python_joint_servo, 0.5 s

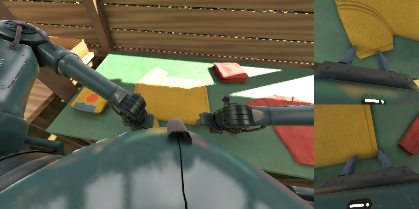R joints 88 53 -116 139 -133 75 -84, 345 -182 27, 35 -1 -94, -1 -100 0, 61. L joints 95 31 -120 137 -114 70 -71, 282 106 21, 11 0 -99, -2 -100 0, 60. Torso joints 355. Base. Head 9 54. Camera 101 11 473, 58 9 -81, 15 -99 0
right.servo_j([1.540, 0.923, -2.025, 2.425, -2.330, 1.301, -1.458])
right.gripper.move(0.061)
left.servo_j([1.661, 0.542, -2.095, 2.382, -1.987, 1.228, -1.240])
left.gripper.move(0.060)
torso.move(0.355)
base.move(0.000, 0.000, 0.000)
head.move(0.150, 0.948)

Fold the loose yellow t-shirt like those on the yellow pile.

right.servo_j([1.531, 0.919, -2.028, 2.413, -2.339, 1.294, -1.459])
left.servo_j([1.651, 0.540, -2.102, 2.377, -2.002, 1.225, -1.238])
head.move(0.149, 0.947)
